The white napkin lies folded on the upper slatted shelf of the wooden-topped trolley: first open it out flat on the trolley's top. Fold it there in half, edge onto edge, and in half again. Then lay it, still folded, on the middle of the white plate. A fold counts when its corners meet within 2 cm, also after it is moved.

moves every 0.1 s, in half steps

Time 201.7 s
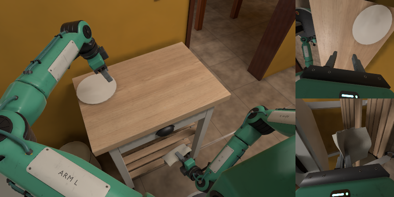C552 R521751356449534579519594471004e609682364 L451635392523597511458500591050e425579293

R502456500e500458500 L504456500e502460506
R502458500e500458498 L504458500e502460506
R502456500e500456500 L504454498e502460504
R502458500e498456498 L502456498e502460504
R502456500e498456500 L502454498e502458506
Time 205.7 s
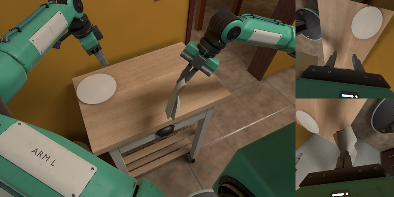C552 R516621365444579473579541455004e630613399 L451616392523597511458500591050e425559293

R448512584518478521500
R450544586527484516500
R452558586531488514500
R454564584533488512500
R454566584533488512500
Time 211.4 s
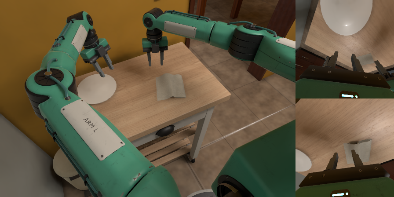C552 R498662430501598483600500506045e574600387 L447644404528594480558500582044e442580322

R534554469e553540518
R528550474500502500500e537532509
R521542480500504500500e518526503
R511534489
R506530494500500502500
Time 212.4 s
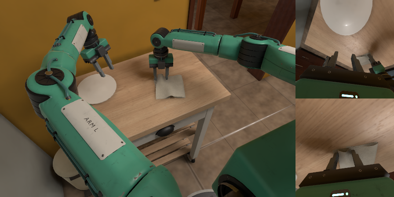C552 R503680425500599483600501504045e585612390 L447644404528594480558500582044e442580322

hold
hold
hold
R504496498
hold
R504496498
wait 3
R504500498
R504506498
R504510498
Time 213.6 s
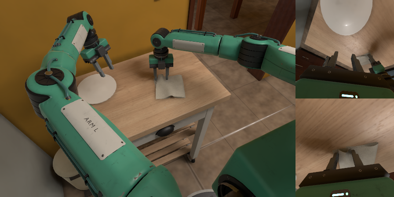C552 R503681425500599483600501504045e585612390 L447644404528594480558500582044e442580322

R504510498
hold
hold
R504508498498500502490
hold
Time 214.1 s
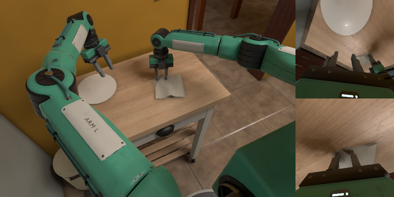C552 R503681425500598483600501504035e585613389 L447644404528594480558500582044e442580322

R502508496500502502490
R502510496500502502490
R500508496498502502492
hold
R500508496500500502491
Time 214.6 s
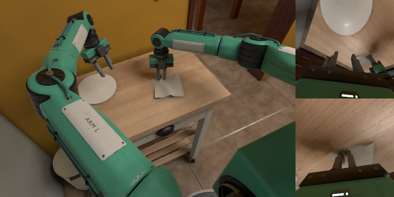C552 R503681425500598483600501503008e585613389 L447644404528594480558500582044e442580322

R502508496500502502500
R502508496500502502495
hold
hold
R502506496498498500500
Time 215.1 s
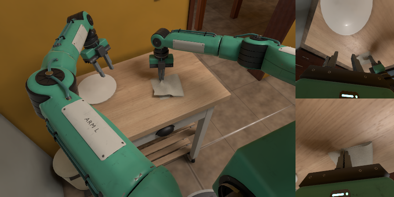C552 R503681425499599483600501502002e585613389 L447644404528594480558500582044e442580322

hold
hold
R502506496500498502500
hold
R504508496
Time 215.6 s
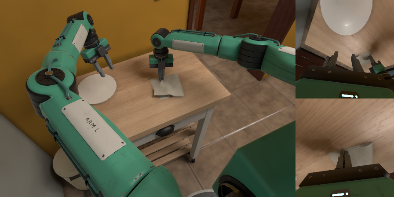C552 R503681425500599483600501504002e585613389 L448644404528594480558500582044e442580322

hold
hold
R508496495 L515504507502508500500
R516482495 L531512516504516500500
R528466496 L554522530506526502500
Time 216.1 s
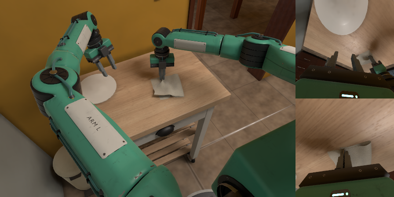C552 R505679425499599483600501504002e587613390 L451646406527594480564498577044e443581324

R540454495498506502500 L569528537510536503500
R551456488498518506500 L581532544512544503500e566514555
R561462483499530512500 L586536548512548501500e581518560
R568468477499540516500 L588538552512548501500
R570472477499544518500 L588540550514548501500
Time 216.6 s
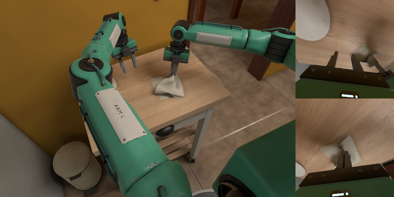C552 R519669421487598484598510480002e611614397 L472656419517597481589493545044e459585336

R566474475499542518500 L580536546512544503500
R559476478499538516500 L569532539512540503500
R545482483499528512500 L552524528508530501500
R529486488501518508500 L533514518506518500500
R513494491500510502500e520496501 L517506507504508500500
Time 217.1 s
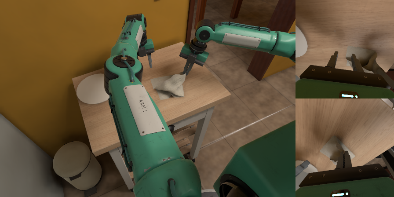C552 R532664417472596490587521456002e635618397 L486663428511598484598492519044e476592344

R502496496
R498498498500500500500
hold
hold
hold
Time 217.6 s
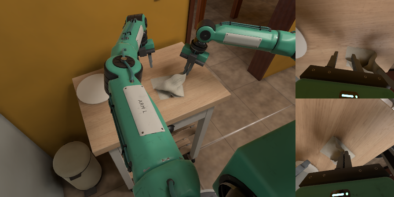C552 R532664417472595490587521455002e637617397 L487663429511598485598492518044e477592344

L499498492
R496500496 L497498490
hold
hold
hold
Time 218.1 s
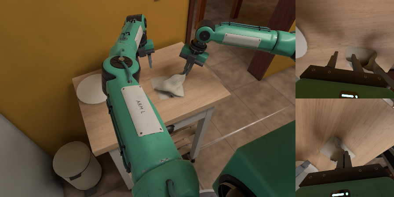C552 R531665417472596490587521455002e636617397 L486663428511598485598491518044e475592344

L502498494
hold
L502500494
L513508491500500502500e515500507
L529518486498502506500e514502503
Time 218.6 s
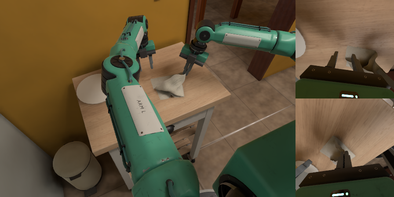C552 R531665417472596490587521455002e636617397 L488664427510598484598493518044e475591344

R500498498 L547528480499502510500e514508505
L557538478499502510500
L547538480499502508500
L529536486498502506500
L513534491498500504500
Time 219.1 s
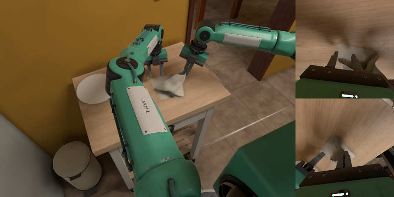C552 R531665417472595490587521455002e636617397 L499674424503598483599500516044e477594345

L506534496500500502500
L502530496500500502500
L498524496
L498514496
hold
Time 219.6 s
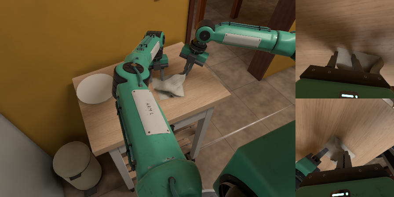C552 R531665417472595490587521455002e636617397 L499680424502598482599501517044e481599345

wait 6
L500498496
L500502496
L500506496
L500508496
L500510496
